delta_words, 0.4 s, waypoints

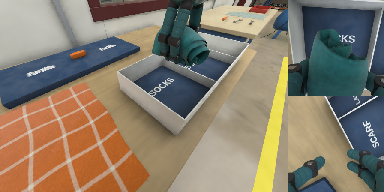R 160 68 530, -1 100 0, 30 0 -95, 37, tips 0 -27 145, 12 27 147, -12 26 147. L 79 111 240, 0 100 -1, 71 1 70, 23, tips 0 23 146, 12 -17 147, -12 -16 147. Base. Head -34 47. Camera 237, 0 73 68, 100 0 0

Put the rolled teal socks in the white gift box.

R right 0 open 1t500500500i500500500m500500500 L right 1 down 61 away 2 tipaway 1 close 2t500498499i500500500m500501500 B500500500 E500500
